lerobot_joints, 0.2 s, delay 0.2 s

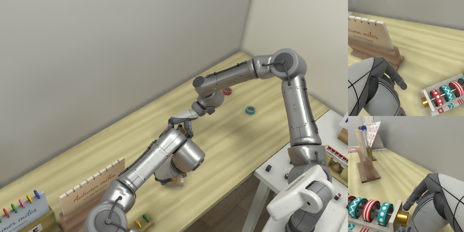R joints 119 69 -142 97 -157 -33 -59, 597 -251 54, -22 54 -81, 86 49 9, 20, tips 14 25 134, 17 74 135, 7 48 69, -11 45 64. L joints 101 38 -70 109 -97 88 -46, 492 -68 136, -9 -46 -88, -79 -50 34, 38, tips 12 -13 134, 16 -89 136, 7 -47 80, -11 -43 71. Torso joints 500. Base. Camera 68 688 1321, 35 -60 -72, -82 -56 7
{"right_j1.pos": 119.2, "right_j2.pos": 69.2, "right_j3.pos": -142.4, "right_j4.pos": 97.1, "right_j5.pos": -157.3, "right_j6.pos": -33.2, "right_j7.pos": -59.1, "right_grip.pos": 20, "right_thumb_x.pos": 14.4, "right_thumb_y.pos": 24.9, "right_thumb_z.pos": 133.5, "right_index_x.pos": 16.8, "right_index_y.pos": 74.5, "right_index_z.pos": 134.8, "right_middle_x.pos": 6.7, "right_middle_y.pos": 48.5, "right_middle_z.pos": 69.3, "right_ring_x.pos": -10.7, "right_ring_y.pos": 45.1, "right_ring_z.pos": 63.6, "left_j1.pos": 100.6, "left_j2.pos": 38.4, "left_j3.pos": -70.4, "left_j4.pos": 108.8, "left_j5.pos": -97.4, "left_j6.pos": 88.2, "left_j7.pos": -45.7, "left_grip.pos": 37, "left_thumb_x.pos": 12.4, "left_thumb_y.pos": -13.2, "left_thumb_z.pos": 134.4, "left_index_x.pos": 16.3, "left_index_y.pos": -88.6, "left_index_z.pos": 135.6, "left_middle_x.pos": 6.9, "left_middle_y.pos": -46.8, "left_middle_z.pos": 80.2, "left_ring_x.pos": -10.6, "left_ring_y.pos": -43.4, "left_ring_z.pos": 71.0, "t1.pos": 500.5, "forward.pos": 0.0, "left.pos": 0.0, "turn_left.pos": 0.0}

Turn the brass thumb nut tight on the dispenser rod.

{"right_j1.pos": 122.1, "right_j2.pos": 69.1, "right_j3.pos": -144.8, "right_j4.pos": 93.0, "right_j5.pos": -159.6, "right_j6.pos": -39.0, "right_j7.pos": -55.5, "right_grip.pos": 37, "right_thumb_x.pos": 13.0, "right_thumb_y.pos": 13.9, "right_thumb_z.pos": 133.7, "right_index_x.pos": 16.4, "right_index_y.pos": 88.1, "right_index_z.pos": 135.1, "right_middle_x.pos": 6.7, "right_middle_y.pos": 47.4, "right_middle_z.pos": 79.8, "right_ring_x.pos": -10.6, "right_ring_y.pos": 43.9, "right_ring_z.pos": 70.0, "left_j1.pos": 101.4, "left_j2.pos": 39.2, "left_j3.pos": -69.5, "left_j4.pos": 108.8, "left_j5.pos": -96.0, "left_j6.pos": 88.8, "left_j7.pos": -46.9, "left_grip.pos": 37, "left_thumb_x.pos": 13.0, "left_thumb_y.pos": -12.9, "left_thumb_z.pos": 134.5, "left_index_x.pos": 16.3, "left_index_y.pos": -88.8, "left_index_z.pos": 135.6, "left_middle_x.pos": 6.9, "left_middle_y.pos": -46.9, "left_middle_z.pos": 79.7, "left_ring_x.pos": -10.6, "left_ring_y.pos": -43.4, "left_ring_z.pos": 70.8, "t1.pos": 500.5, "forward.pos": 0.1, "left.pos": 0.0, "turn_left.pos": 0.0}
